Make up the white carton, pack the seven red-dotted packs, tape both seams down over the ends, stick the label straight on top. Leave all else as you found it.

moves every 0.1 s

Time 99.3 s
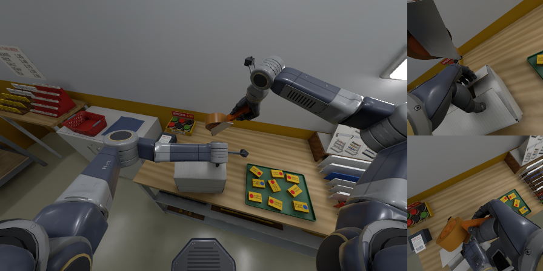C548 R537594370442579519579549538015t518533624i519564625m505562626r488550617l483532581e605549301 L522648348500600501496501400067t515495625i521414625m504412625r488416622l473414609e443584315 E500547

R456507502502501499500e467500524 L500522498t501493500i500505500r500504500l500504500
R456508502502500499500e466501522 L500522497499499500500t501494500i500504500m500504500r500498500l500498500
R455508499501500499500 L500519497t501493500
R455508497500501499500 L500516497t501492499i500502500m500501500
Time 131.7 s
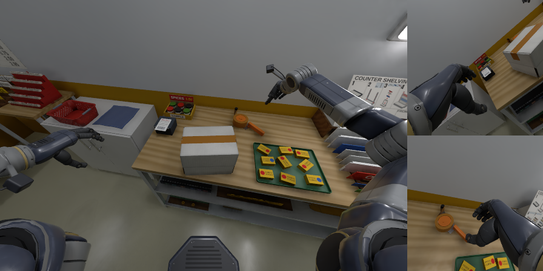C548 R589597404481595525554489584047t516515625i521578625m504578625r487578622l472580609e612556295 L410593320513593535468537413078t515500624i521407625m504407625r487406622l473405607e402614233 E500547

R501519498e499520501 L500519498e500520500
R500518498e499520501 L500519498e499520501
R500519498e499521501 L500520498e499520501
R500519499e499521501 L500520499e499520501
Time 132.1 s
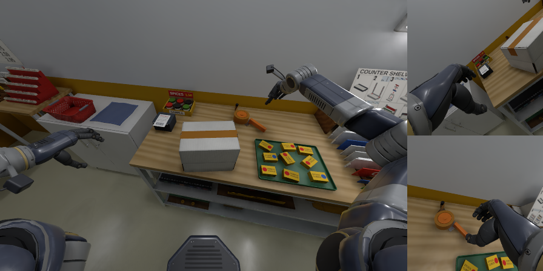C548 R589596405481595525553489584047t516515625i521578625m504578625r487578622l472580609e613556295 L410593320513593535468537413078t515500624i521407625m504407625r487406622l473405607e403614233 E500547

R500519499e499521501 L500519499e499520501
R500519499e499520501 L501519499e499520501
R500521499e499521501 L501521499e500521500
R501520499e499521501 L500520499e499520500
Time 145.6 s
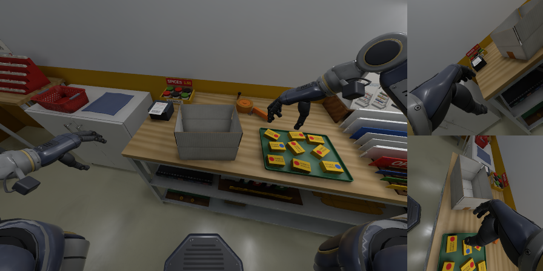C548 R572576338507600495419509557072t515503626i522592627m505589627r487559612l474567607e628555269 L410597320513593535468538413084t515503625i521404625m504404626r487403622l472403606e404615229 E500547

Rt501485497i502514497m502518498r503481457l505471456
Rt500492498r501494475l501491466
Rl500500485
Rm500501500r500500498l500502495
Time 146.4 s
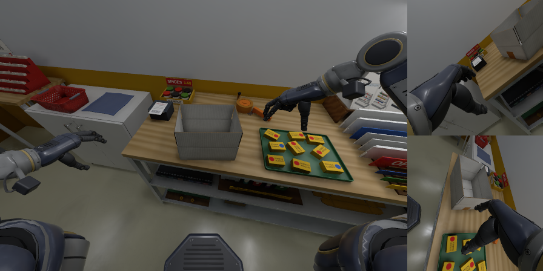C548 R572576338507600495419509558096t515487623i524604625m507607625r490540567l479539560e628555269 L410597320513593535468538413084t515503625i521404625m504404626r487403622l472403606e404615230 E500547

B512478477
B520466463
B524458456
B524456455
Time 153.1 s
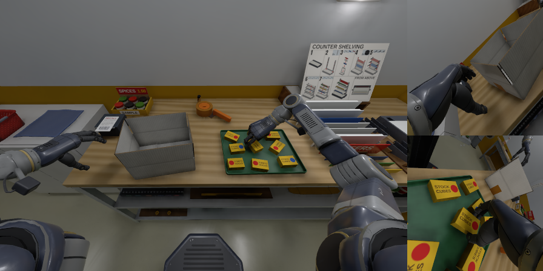C548 R566628361489598518410498457043t515518624i523576626m506576625r491540558l479541553e609584293 L410597320513593535468538413084t515503625i521404625m504404626r487403622l472403606e404615229 E500547

R477448493e503480506
R466450491500503499500e500479509
R457456490500504498500r500502499e496482510
R452461489501505497500e492483513
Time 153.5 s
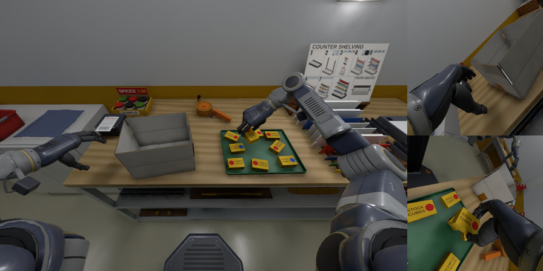C548 R552607358493598519408501461043t515518624i523576626m506576625r490542556l478541551e609576296 L410597320513593535468538413084t515503625i521404625m504404626r487403622l472403606e404615229 E500547

R450462488501505497500e489482515
R450463488501505497500e485478518
R450463488501505498500e482473519
R450464488501506498500
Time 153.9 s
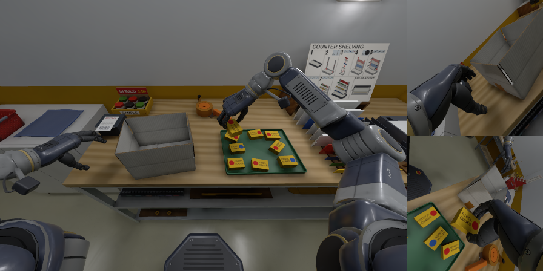C548 R530590353499598521405506469043t515518624i523576626m506576625r490543556l478541551e603565304 L410597320513593535468538413084t515503625i521404625m504404626r487403622l472403606e404615229 E500547

R450467488501506497500
R448474488501505498500
R446483487501505498500e465478518
R443492487501505498500e462479516
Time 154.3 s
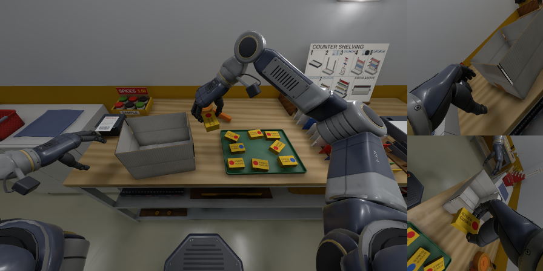C548 R506579348506597522403511477043t515518624i523576626m506576625r490543556l478541551e590555312 L410597320513593535468538413084t515503625i521404625m504404626r487403622l472403606e404615229 E500547

R441500486501504498500e457485515
R442507486501504498500e455492513
R445510487501504498500e455494510
R453517489501503499500e460499507
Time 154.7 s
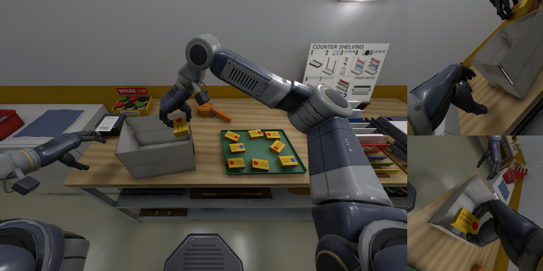C548 R480581343511597522403515483043t515518624i523576626m506576625r490543556l478541551e570549318 L410597320513593535468538413084t515503625i521404625m504404626r487403622l472403606e404615229 E500547

R464526491501502500500e472506504
R478536494501502500500
R491544497
R498550499
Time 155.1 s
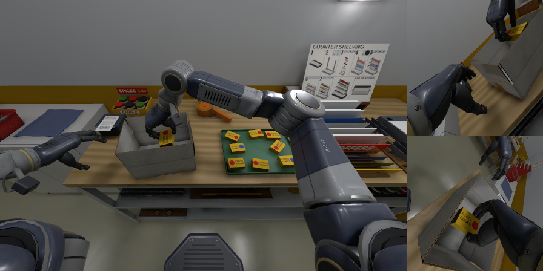C548 R469596340513596523402516486043t515518624i523576626m506576625r490543556l478541551e562555319 L410597320513593535468538413084t515503625i521404625m504404626r487403622l472403606e404615229 E500547

R501553499e504528500
R501553499e504525499
R501551498e502526498
R501544498e500524498
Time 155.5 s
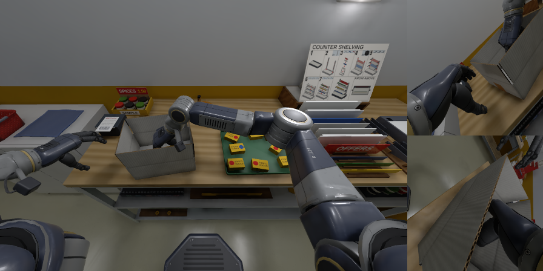C548 R468621340513596523402516486043t515518624i523576626m506576625r490543556l478541551e563568319 L410598320513593535468538413084t515503625i521404625m504404626r487403622l472403606e404616229 E500547

R501533499e499517498
R501522499
R501513499
R501506499
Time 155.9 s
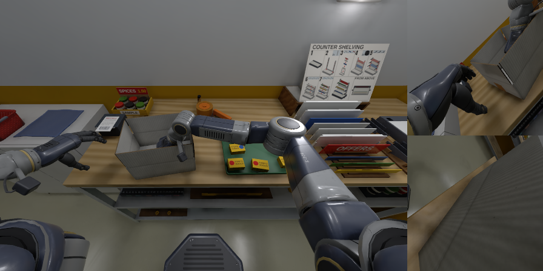C548 R468632340513596523402516486043t515518624i523576626m506576625r490543556l478541551e562573318 L410597320513593535468538413084t515503625i521404625m504404626r487403622l472403606e404615229 E500547

R501501499
hold
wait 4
R502499499
hold
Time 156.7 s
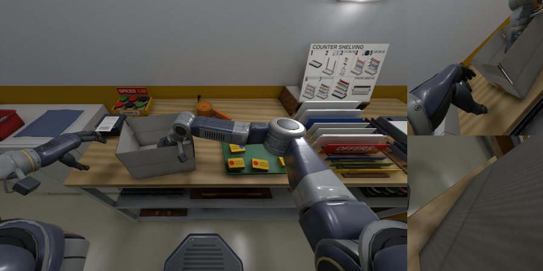C548 R469632340513596523402516486043t515518624i523576626m506576625r490543556l478541551e563574318 L410597320513593535468538413084t515503625i521404625m504404626r487403622l472403606e404615229 E500547

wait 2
Rt500505499i500497499m500497499
Rt500499500i500499500m500499500
Rt500499500i500502500m500502500
Rt500498500i500503500m500503500
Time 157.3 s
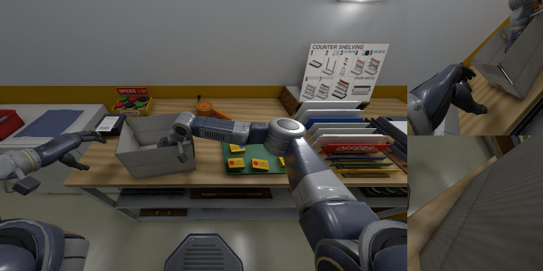C548 R469632340513596523402516486047t515516624i523577626m506577625r490543556l478541551e563574318 L410597320513593535468538413084t515503625i521404625m504404626r487403622l472403606e404615229 E500547

Rt500497500i500504500m500504500
Rt500493500i500508500m500507500r500499502l500499501
Rt500490500i500510500m500510500r500497503l500498505
Rr500498506l501498505
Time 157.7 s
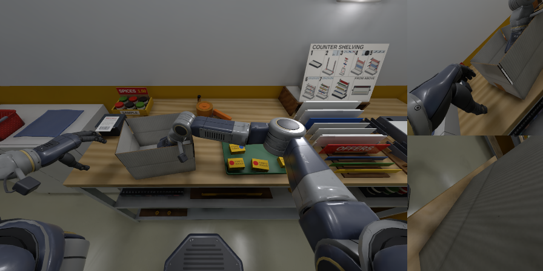C548 R468632340512596523402516486064t515507624i523587626m507587625r490541558l478540554e563574318 L410597320513593535468538413084t515503625i521404625m504404626r487403622l472403606e404615229 E500547

Rt500496500m500504500r500499504l501498504
Rl501500504
Rr500500502
R501499499r500500502l500500503
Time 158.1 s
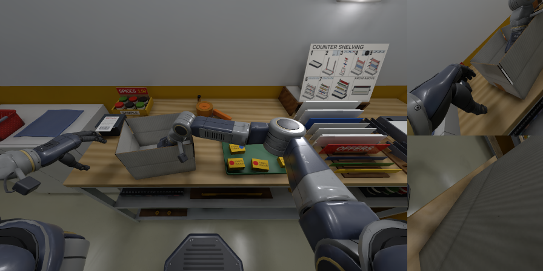C548 R468632340513596523402516486069t515505624i523589625m507589625r490540563l479539558e563574318 L410597320513593535468538413084t515503625i521404625m504404626r487403622l472403606e404615229 E500547

R501491499r500500502
R501479499r500500502l500500501
R501464499r500500502e499481503
R501449499r500500502e500473503
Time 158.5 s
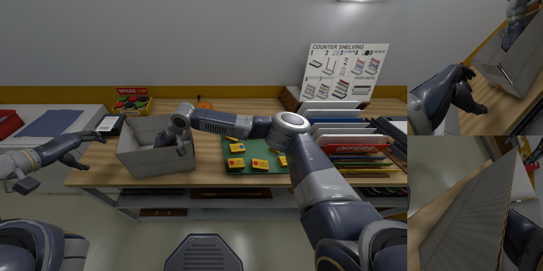C548 R469620340512596523402516486069t515505624i523589625m507589625r490540565l478539560e563569319 L410597320513593535468538413084t515503625i521404625m504404626r487403622l472403606e404615229 E500547

R501440499e498468503
R502437498e497468501
R506441499499501500500e500471499
R515449501499502500500
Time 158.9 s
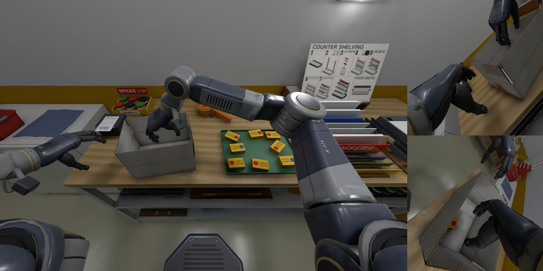C548 R470594340512597523402516487069t515505624i523589625m507589625r490540566l479539560e563554319 L410597320513593535468538413084t515503625i521404625m504404626r487403622l472403606e404615229 E500547

R528462503499505500500
R542476504498507500500
R554488505498509500500e544497491
R561495506498510501500e551500486
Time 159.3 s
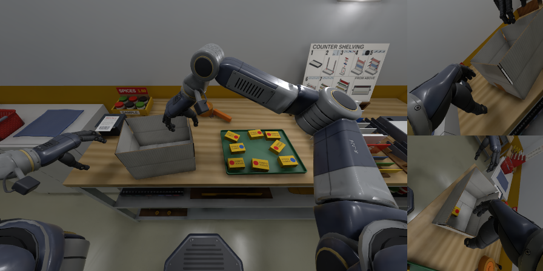C548 R490585343514597519401515498069t515505624i523589625m507589625r490540566l479539560e577551316 L410597320513593535468538413084t515503625i521404625m504404626r487403622l472403606e404615229 E500547

R564500507497511501500e550504482
R563504507497512500500e549510478
R562508506497512500500e544512476
R561514506497513500500e543514472
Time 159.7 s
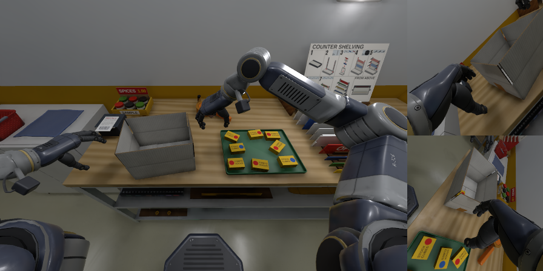C548 R518587346516598512402514516069t515505624i523589625m507589625r490540566l479539560e599554307 L410597320513593535468538413084t515503625i521404625m504404626r487403622l472403606e404615229 E500547

R561518507497514501500e540515469
R561521507497515501500e536516468
R560522506496515500500e530517468
R559522506496514500500e524516470
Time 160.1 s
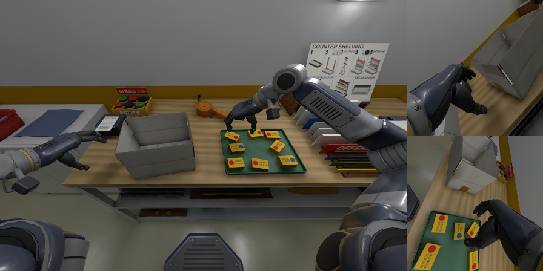C548 R545597349516599503408514537069t515505624i523589625m507589625r490540566l479539560e615561292 L410597320513593535468538413084t515503625i521404625m504404626r487403622l472403606e403615229 E500547

R559521507497514501500e522515468
R560521507497515501500e518514470
R560522507497515500500e514513473
R560522507497514500500e511510476
